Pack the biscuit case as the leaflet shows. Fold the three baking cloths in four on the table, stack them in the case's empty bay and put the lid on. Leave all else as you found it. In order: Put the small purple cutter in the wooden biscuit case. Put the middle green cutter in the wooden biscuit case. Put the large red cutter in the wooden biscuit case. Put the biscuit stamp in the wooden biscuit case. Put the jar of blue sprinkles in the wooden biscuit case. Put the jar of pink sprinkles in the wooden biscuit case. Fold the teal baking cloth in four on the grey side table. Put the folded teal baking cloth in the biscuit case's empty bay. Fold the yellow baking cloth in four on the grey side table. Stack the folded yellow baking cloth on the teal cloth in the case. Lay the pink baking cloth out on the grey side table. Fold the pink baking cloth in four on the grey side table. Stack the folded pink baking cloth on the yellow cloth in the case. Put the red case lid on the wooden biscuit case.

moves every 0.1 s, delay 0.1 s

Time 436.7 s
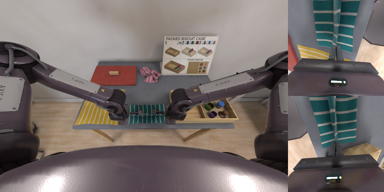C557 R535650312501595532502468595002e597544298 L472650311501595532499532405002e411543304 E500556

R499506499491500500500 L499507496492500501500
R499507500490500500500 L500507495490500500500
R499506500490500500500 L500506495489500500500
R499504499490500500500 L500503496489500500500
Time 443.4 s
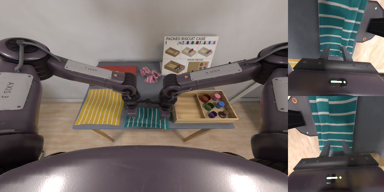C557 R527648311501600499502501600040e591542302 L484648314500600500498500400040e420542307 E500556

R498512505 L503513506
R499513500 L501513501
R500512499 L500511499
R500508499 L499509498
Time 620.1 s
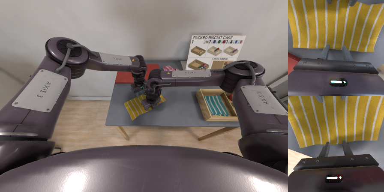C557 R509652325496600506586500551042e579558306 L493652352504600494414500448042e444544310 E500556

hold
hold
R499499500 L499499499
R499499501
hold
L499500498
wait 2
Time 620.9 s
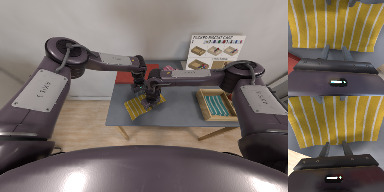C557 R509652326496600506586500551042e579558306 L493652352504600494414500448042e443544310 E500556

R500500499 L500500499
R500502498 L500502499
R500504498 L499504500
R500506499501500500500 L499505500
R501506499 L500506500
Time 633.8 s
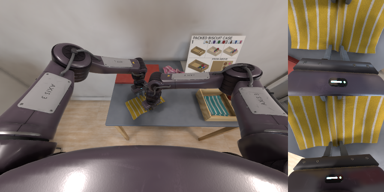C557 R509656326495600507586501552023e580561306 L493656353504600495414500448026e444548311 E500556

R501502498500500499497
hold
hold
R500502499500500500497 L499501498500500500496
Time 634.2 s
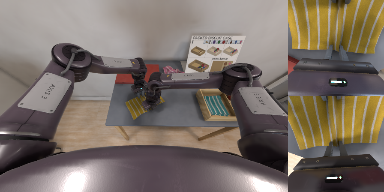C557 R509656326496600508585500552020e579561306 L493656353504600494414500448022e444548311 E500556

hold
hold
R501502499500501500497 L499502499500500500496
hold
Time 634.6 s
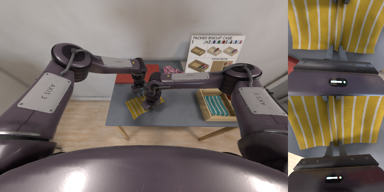C557 R509656326495600508585500552014e579561306 L493656353504600495414500448014e444548311 E500556

hold
R501502499500500500496 L499501499500500500496
hold
hold
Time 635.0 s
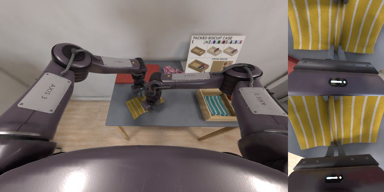C557 R509656326495600508586500551012e580561306 L493656353504600495414500448012e444548311 E500556

R501502499499500499497 L500501499500500500497
R501502499499500499497 L500501499500500500497
R501502499500500499497 L499502499500500500497
hold
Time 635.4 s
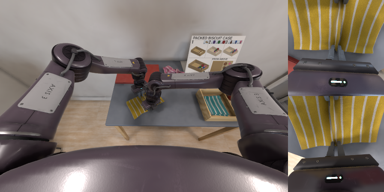C557 R509656326495600507586500552006e580561306 L493656353504600494414500448009e444548311 E500556

R501502498500500500497
hold
L499501499500500500497
hold
hold
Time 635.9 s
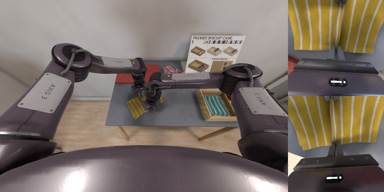C557 R509656326495600508586500552004e580561306 L493656353504600494414500448008e444548311 E500556

R501502498499500499504
hold
hold
hold
hold
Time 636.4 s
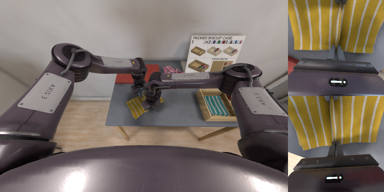C557 R509656326495600507586500552004e579561306 L493656353504600494414500448007e444548311 E500556

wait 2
R501499498 L499499499
R501496498 L499496499
R500490499 L499490499
R500485499 L499484499
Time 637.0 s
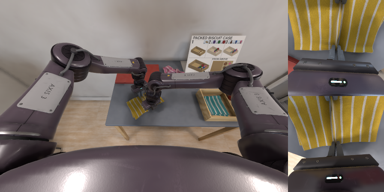C557 R509655326495600507586500552004e580560306 L493655353504600494414500449007e444547311 E500556

R500483498 L499482499
R500482498499500499500e498489502 L499481499500500500497
R500481499e496481503 L499481499
R500481499e498479502 L499481499
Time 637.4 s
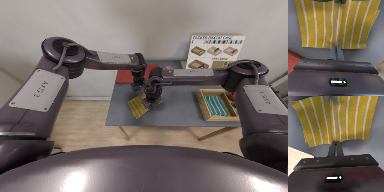C557 R509648326496600507586500552004e580556306 L493648352504600494414500449004e442543310 E500556

R500478499e500481501 L499478499500499500504
R501475498499499500500e500478500 L499474499e501493499
R501473499e499474499 L499473498500499500500e498485497
R501473499500499500500e498474498 L499473498500498500500
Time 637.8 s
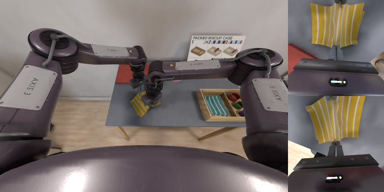C557 R509639326496600506585500552004e580547307 L493639352504600494415500448004e440538310 E500556

R502473498500498500500e500472496 L498473496
R504475496500497499500e501473495 L498476493500498500500
R505480496500493499500e502476494 L498480491500493500500
R506486496500489500500e504483494 L498485488500488501500
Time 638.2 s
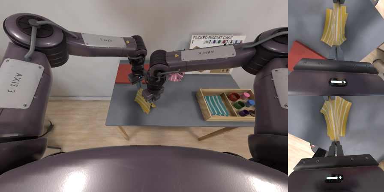C557 R510627325496600506584500555004e581534305 L492627351504600494416500445004e437530308 E500556

R506490495500486500500e508489494 L498489486500486501500
R508491494500486500500 L499491484500486500500
R508492494500486500500 L499492482500486500500
R508492494500485500500 L498492482500486500500
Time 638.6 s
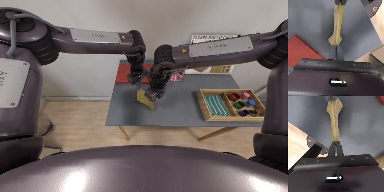C557 R514622323495600505572500570004e584528302 L492622346505600495429500430004e431528306 E500556

R508493493500485499500 L498493482500485500500
R508493494500486499500 L499493481500485500500
R508495494500486500500 L499494481500486500500
R508496493500486500500 L500496480500486500500
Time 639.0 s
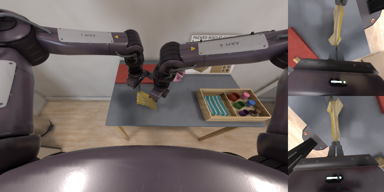C557 R517619321494600504554500584004e588526299 L491619338506600497446500416004e425528305 E500556

R508497493500485500500 L501498479500486500500e494496497
R507498493500485500500 L501499478500486500500e496492496
R507499493500486500500 L502499478500486500500e497496498
R507500493500486500500 L502500478499485500500e496503500
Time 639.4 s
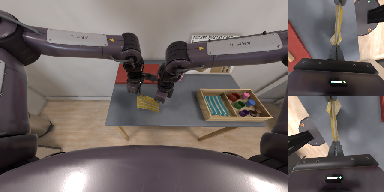C557 R521618319493600502534500594004e592525297 L492618329506600498465501406004e421526304 E500556

R506500493500486500500 L502501478499485500500e496504500
R506500493500486500500 L502501478500486500500
R506500494500487499500 L502500480500487500500
R505500494500489499500e502496498 L502500482500489500500
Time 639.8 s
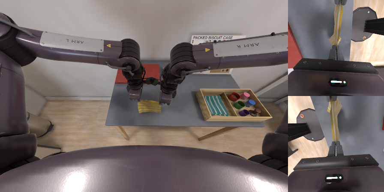C557 R524618316493600501513500599004e595524294 L493618320507600499487500401004e419527303 E500556

R503500495500492500500 L501500487500492500500
R502500497500495500500 L500500492500495500500
hold
L499500498
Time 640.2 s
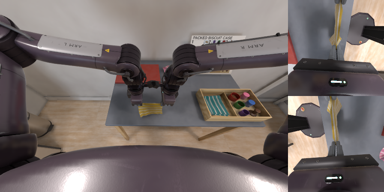C557 R525618315493600500501500600004e596524294 L494618315507600500500500400004e419528304 E500556

hold
hold
hold
hold
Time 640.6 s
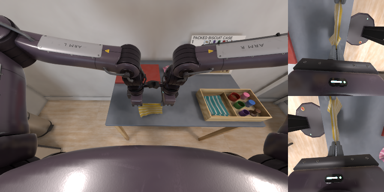C557 R525618315493600500500500600004e596524294 L494619314507600500500500400004e419528304 E500556

hold
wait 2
R500500499498499500500 L499500499498500500500
R500501499495499500500 L499501499495500500500
R500502499491500499500 L499502500491500500500
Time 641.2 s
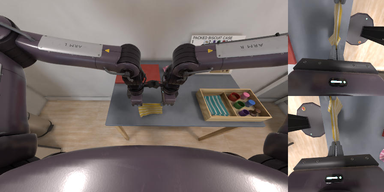C557 R525619315493600498500502600004e596524294 L494619315508600498500498400004e419529304 E500556

R500503500488500499500 L499503500487500501500e508499503
R500503500486500500500 L499503500486500501500e512496503
R500503499485500500500 L499502500485500500500
R501503499485500500500 L500502499485500500500e514504505
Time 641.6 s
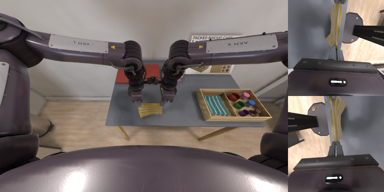C557 R525620315493597479500521598004e593526297 L494620315507598479500479402004e422529304 E500556

R501503500485500500500 L500503500485500500500e520500505
R500503502487500500500 L499504502487500500500e521497504
R500504504489500499500 L499505505489500500500e520500504
R500507508493500499500 L499506509493500500500
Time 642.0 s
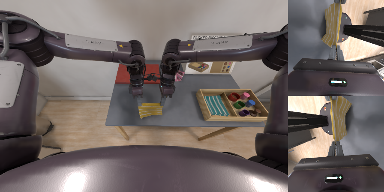C557 R525622316493591459500541591004e586528301 L494622316507591459500459409004e428529306 E500556

R500508511497500500500 L499508511497500500500
R500508513499500500500 L499508513499500501500
R500509513 L499508513
R501509514503500500500 L499509514503500500500
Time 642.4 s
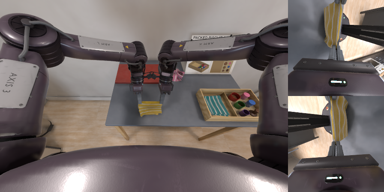C557 R525625321493588454500546589004e580531304 L494625321507589454500454411004e435531308 E500556

R500508515505500500500 L499509514505500500500
R500507513506500499500 L499508513506500500500
R500507511506500499500 L499507512505500500500
R500505508504500500500 L499504508504500500500
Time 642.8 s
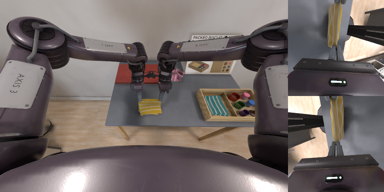C557 R525629328493591460500540592004e577532305 L494629328507591460500460408004e437532308 E500556

R501502504 L499502504
R501500501
hold
L499500499501500501500
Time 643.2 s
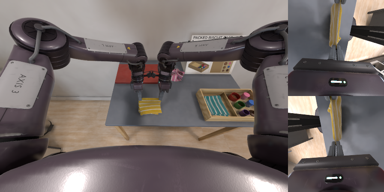C557 R525630330493592462500538592004e577533306 L494630330508592462500462407004e437533308 E500556

R500499498501500499500
hold
L499499498500500500500
R500500499 L499500499
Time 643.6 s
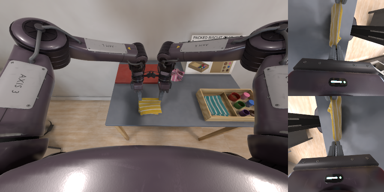C557 R525630330493593463501537593004e577533306 L494630330507593463500463407004e437533308 E500556

R500502501501499500500 L499501501501500500500
R500504504502499500500 L499504503502500500500
R500507508504500500500e494501502 L499508508504500500500
R500510512505500500500 L499511512505500500500
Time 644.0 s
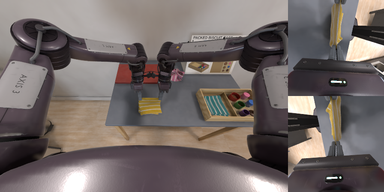C557 R525632332493593465500536593004e577533306 L494632331507593465500465406004e437533309 E500556

R501512515506500500500 L499512514506500500500
R501513515506500500500 L499513515506500500500
R500514514507500500500 L499513515506500501500
R500514515507500499500 L499514514507500501500
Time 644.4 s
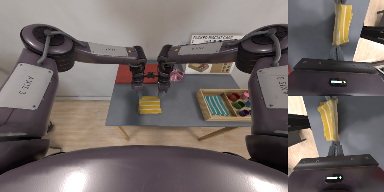C557 R525637337493595471500529596004e575535307 L494637337508596472500472404004e439536309 E500556

R501514514507500499500 L499514514508500500500
R500514514507500500500 L499514514507500500500
R500514514508501500500 L498514514507500500500
R501514514508500500500 L499514514508500500500
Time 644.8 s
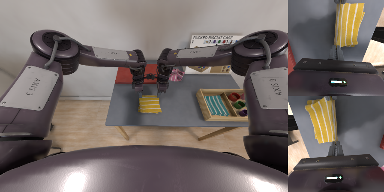C557 R525644345493598482500518598004e574538307 L494644345507598482500482402004e440539310 E500556

R501514514508500500500 L499514514508500500500
R500513514507500500500 L499513514507500500500
R501511512506500499500 L499511513506499500500
R501509511505500499500 L498509511505499501500
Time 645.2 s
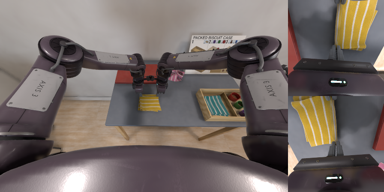C557 R525650351493599492500508600004e574542308 L494650351507599493500493400004e441543310 E500556

R500507510505500500500 L498507509505500501500
R500506507504500500500 L499505507504500500500
R501504504503500500500 L499504505503500500500
R501502503502500500500e501508501 L499502503
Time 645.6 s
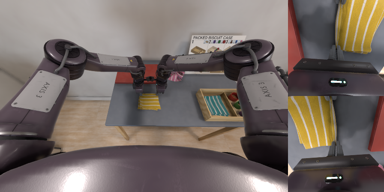C557 R525653356493600498500501600004e573544308 L494653355507600499500499400004e442545310 E500556

L499501501
hold
hold
hold
R501500500500500499534 L499500499500500500534
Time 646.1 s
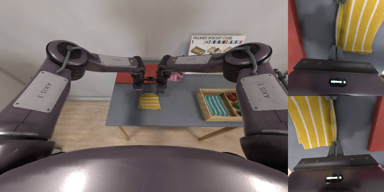C557 R525654357493600500500500600004e574546309 L494654357507600500500500400004e442546311 E500556

R501499501 L499500501
R500499503 L499499504
R500498505 L499498505
R499497506 L500497506501500500500
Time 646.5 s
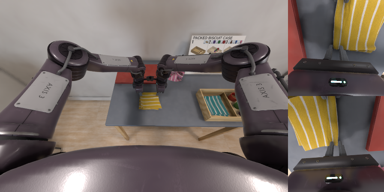C557 R525654358493600500500500600023e573546308 L494654358507600500500500400029e443546310 E500556

R499497506 L500497505
R500497504 L500497503e504507500
R500496501 L499496501e501508500
R500494500 L499494500
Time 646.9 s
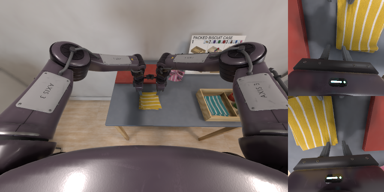C557 R525653360493600500500500600038e571546309 L494653360507600500500500400038e444546310 E500556

R499492499 L499492499
R500491498 L500491498
R500490498 L500491499
R500492499 L500492499
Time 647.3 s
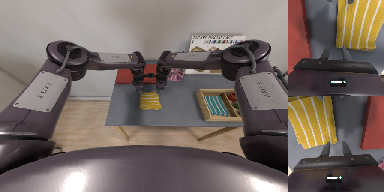C557 R525650361493600500500500600038e572544309 L494650360507600500500500400038e443546310 E500556

R499494499 L500494498
L499497498
hold
hold
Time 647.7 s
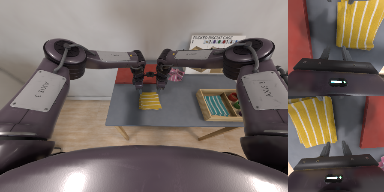C557 R525648361493600500500500600038e572543308 L494648360507600500500500400038e442545310 E500556

L500499499
hold
R500502499 L500502498
R501505498 L501505497
R501509498 L502508497
R501511498 L502510497
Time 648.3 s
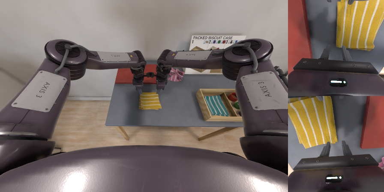C557 R525649360493600500500500600038e572544309 L494649360507600500500500400038e443545310 E500556

R501511497 L502510497
R501510497 L502510497
R501507498 L501507497
R500504498 L500504498
